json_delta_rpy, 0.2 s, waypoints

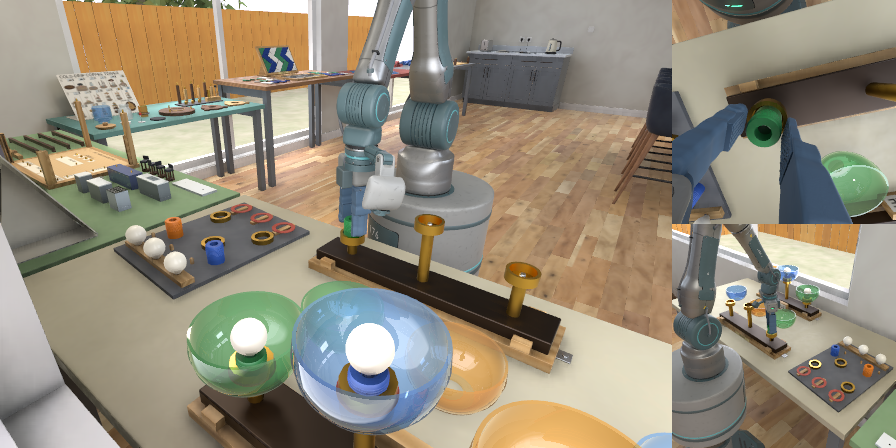R 348 180 112, 1 0 -100, 8 100 0, 46. Base. Camera 737 805 484, -43 -79 -44, -88 47 1

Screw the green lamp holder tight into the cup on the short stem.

{"arm": {"position": {"x": -8.8, "y": -2.0, "z": -0.1}, "rotation": {"roll": 0.0, "pitch": 0.1, "yaw": 26.5}}}
